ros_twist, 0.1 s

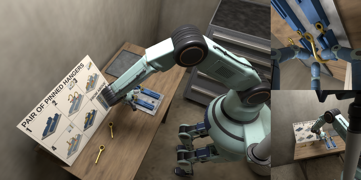R 483 -20 66, -13 -65 -75, 94 15 -29, 23, tips 0 -19 133, 17 10 133, -17 9 133. Base. Camera 343 540 861, 12 -59 -80, -98 -20 1

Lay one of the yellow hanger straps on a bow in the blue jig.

twist: {linear: {x: 0.005, y: 0.021, z: 0.029}, angular: {x: 0.00, y: 0.00, z: 0.00}}
gripper: {position: 0.023}
thumb: {thumb_x: 0.000, thumb_y: 0.000, thumb_z: 0.000}
index: {index_x: 0.000, index_y: 0.000, index_z: 0.000}
middle: {middle_x: 0.000, middle_y: 0.000, middle_z: 0.000}
cmd_vel: {linear: {x: 0.000, y: 0.000}, angular: {z: 0.00}}
